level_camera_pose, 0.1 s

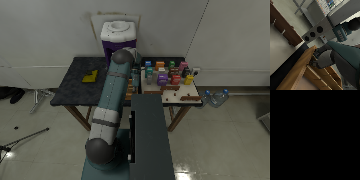R -10 715 556, -19 98 -5, 0 -6 -100, 2, tips 15 37 125, 24 55 126, 7 55 126. Base. Head -90 52. Camera 1533, 0 79 61, 100 0 0
R498679389481598495500494400002t500500500i500500500m500500500 B500500500 E500500

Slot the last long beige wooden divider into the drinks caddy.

R498679389481598495500494400011t500495500i500506500m500505500 E501500
